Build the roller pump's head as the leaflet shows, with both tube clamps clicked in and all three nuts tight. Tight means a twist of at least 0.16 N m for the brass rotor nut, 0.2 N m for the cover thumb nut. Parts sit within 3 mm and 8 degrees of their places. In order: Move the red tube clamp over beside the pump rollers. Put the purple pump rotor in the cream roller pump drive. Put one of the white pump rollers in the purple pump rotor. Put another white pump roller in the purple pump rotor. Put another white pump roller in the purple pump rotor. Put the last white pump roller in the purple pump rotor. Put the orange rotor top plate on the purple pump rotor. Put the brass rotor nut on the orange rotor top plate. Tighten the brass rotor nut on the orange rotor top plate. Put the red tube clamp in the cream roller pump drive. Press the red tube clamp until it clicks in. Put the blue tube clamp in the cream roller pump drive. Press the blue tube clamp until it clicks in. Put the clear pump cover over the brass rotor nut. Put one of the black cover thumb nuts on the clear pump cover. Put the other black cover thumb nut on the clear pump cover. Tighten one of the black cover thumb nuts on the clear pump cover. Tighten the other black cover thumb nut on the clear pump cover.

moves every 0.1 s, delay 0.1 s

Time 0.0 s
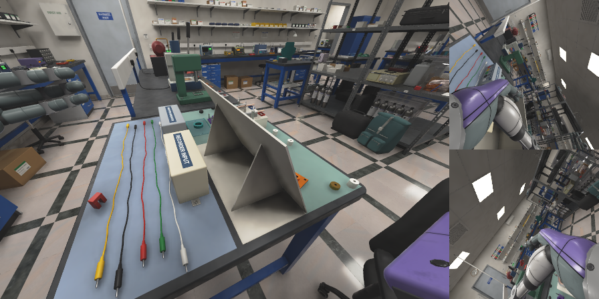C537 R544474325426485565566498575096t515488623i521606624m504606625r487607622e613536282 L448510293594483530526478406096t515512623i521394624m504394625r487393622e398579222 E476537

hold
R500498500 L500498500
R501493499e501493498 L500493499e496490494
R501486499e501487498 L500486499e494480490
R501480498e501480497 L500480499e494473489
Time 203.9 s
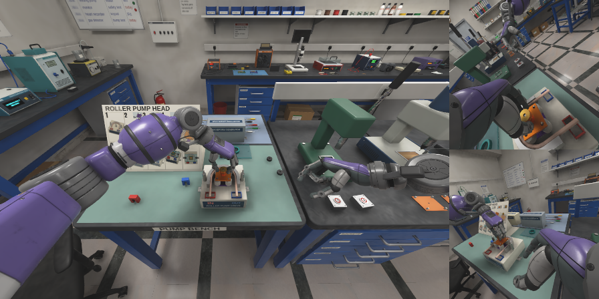C541 R559591313432571482474500597026t515518624i515575625m506544574r490540566e625547229 L498605341499600500400499496028t516475624i523431625m506431625r490459559e424563293 E500541

L501500499500445499500t499501500r500500505
L501499500500444499500i500501500
L501500500501444499500
L501500500501443500500t500496500i500504500m500505500r500500501
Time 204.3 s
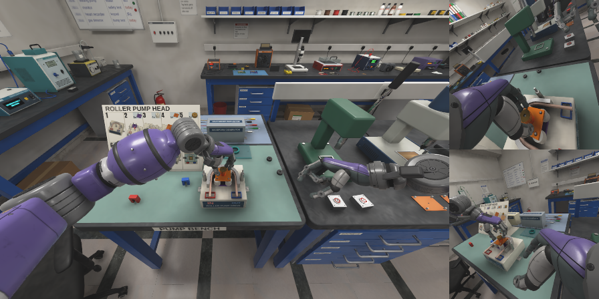C541 R559591313432571482474500597026t515518624i515575625m506544574r490540566e625547230 L498605341500600499433499426033t515477624i524429625m506429625r490460565e417569287 E500541

L500500501500443500500r500500501
L500500501500442500500t500496500i500504500m500505500
L500500501500442501500t500497500i500504500m500505500
L500500500500463501500t500497500i500504500m500505500
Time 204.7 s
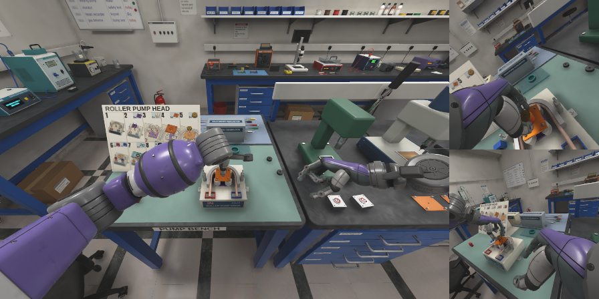C541 R559591313432571482474500597026t515518624i515575625m506544574r490540566e624547230 L498605341501600500508500400024t515473624i524433625m506435625r490460566e429576288 E500541

L500500499500506501500t500501500i500504500m500505500
L499501499499541501500i500504500m500500499
L499501499499556501500i500504500e454486494
L500501499500559501500i500499500m500501499
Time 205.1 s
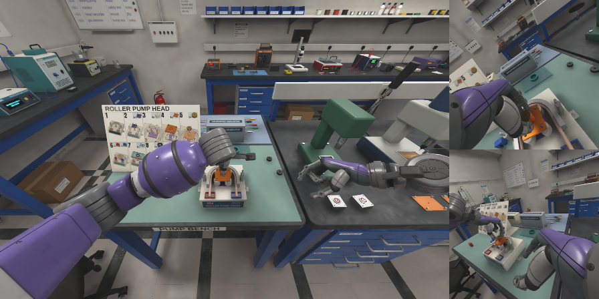C541 R559591313432571482474500597026t515518624i515575625m506544574r490540566e625547230 L499605341500600500493500400022t515474624i524437625m506437625r490460566e431577288 E500541

L500500499500558500500t501490498i499504499m500507499r500500499
L500500500499557500500t502479494i498510496m500512496r500500497
L499500500499556500500t503471489i498514495m499516493
L499500500499555499500t501474490r500500497
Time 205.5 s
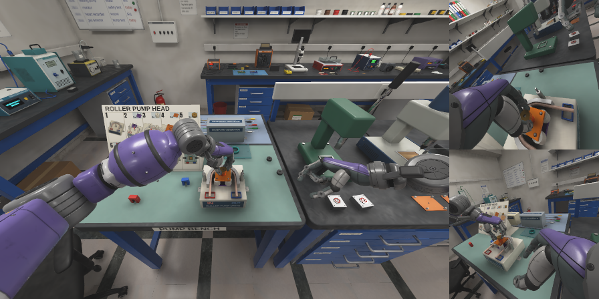C541 R559591313432571482474500597026t515518624i515575625m506544574r490540566e624547229 L498605341499600500422499437017t517470624i523439625m507438625r490460564e418570287 E500541

L500500500499555499500t501474490i498513495m499516493r500500497
L500499501499555499500
L500499501500557500500t500475490r500500497
L500500500500557500500t500483494i498508497m500510496r500500499
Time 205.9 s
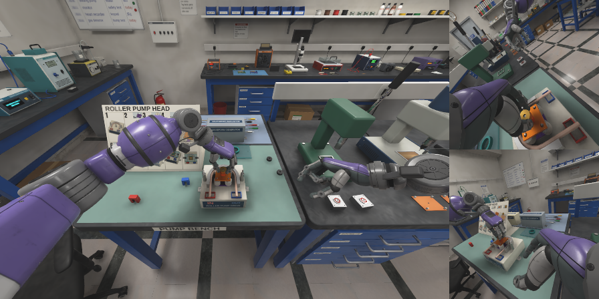C541 R559591313432571482474500597026t515518624i515575625m506544574r490540566e624547230 L498605341500600500401500510016t517469624i524439625m506438625r490460561e423565292 E500541

L500500500500558500500t500496499i500502499m500502499r500500501
L501499500499544500500t500501500i500499500m500499500
L501499500500504500500t500501500i500499500m500498500
L500500500500464501500t499501500i500498500m500498500e462513489
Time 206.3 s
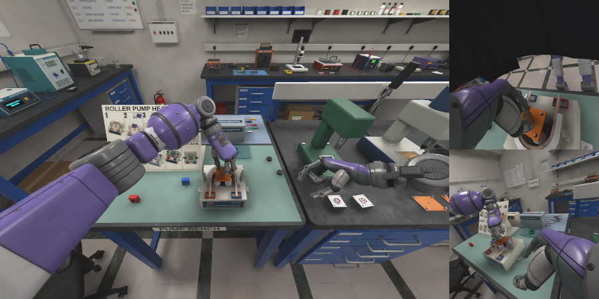C541 R559591313432571482474500597026t515518624i515575625m506544574r490540566e624547229 L499605341500600500429501570020t519472624i524438625m506437625r490460561e443558300 E500541

L498501500500445501500t498501500i500497500m500497500
L499500500500443500500t499505500i500494500m500494500r500500501
L501499500500444499500t498504500i500493500m500493499r500500503
L501500499500444499500i500495500m500495500r500500503
